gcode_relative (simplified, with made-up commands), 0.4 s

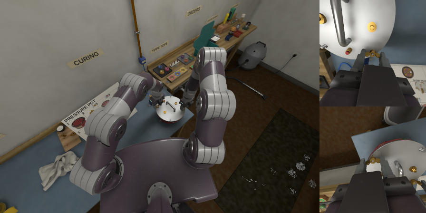R 400 -279 123, 0 0 -100, -47 88 0, 43. L 453 -86 124, 0 0 -100, -47 88 0, 43. Base. Camera 9 -16 888, 49 -10 -87, -20 -98 0

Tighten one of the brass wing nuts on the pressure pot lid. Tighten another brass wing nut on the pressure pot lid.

T1 G91 G1 X0.0 Y0.0 Z0.0 A-0.1 B-0.1 C0.3 S52.6
T2 G91 G1 X0.0 Y0.0 Z0.0 A-0.1 B-0.2 C-0.3 S52.6
